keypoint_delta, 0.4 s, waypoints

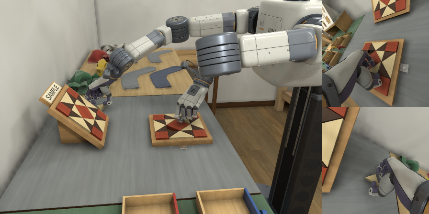R -254 460 989, 0 100 0, -97 0 24, 19, tips 17 23 106, 17 69 107, 6 43 73, -10 40 65, -21 39 59. L 88 455 844, -3 100 5, 67 -2 74, 14, tips 18 -27 107, 17 -66 108, 6 -45 63, -10 -42 56, -22 -41 51. Camera 475, 0 43 90, 100 0 0

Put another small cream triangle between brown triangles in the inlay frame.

R500508500496499501504499499t500501501i500501501m500500501r500500500l500500500 L500500500490500490508500510t498494497i501507497m500500500r500500500l500500501
